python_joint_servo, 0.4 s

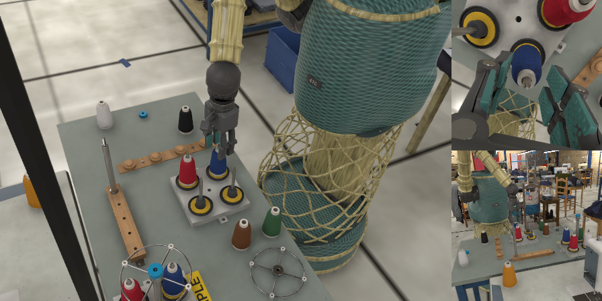R joints 149 1 31 117 -26 -38 46, 597 20 141, 0 0 -100, 3 -100 0, 45. Torso joints 532. Base. Camera 1147 662 980, -47 -52 -71, -78 62 6
arm.servo_j([2.595, 0.014, 0.537, 2.046, -0.453, -0.670, 0.802])
arm.gripper.move(0.045)
torso.move(0.532)
base.move(0.000, 0.000, 0.000)

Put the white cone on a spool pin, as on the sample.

arm.servo_j([2.626, 0.043, 0.542, 2.038, -0.443, -0.718, 0.781])
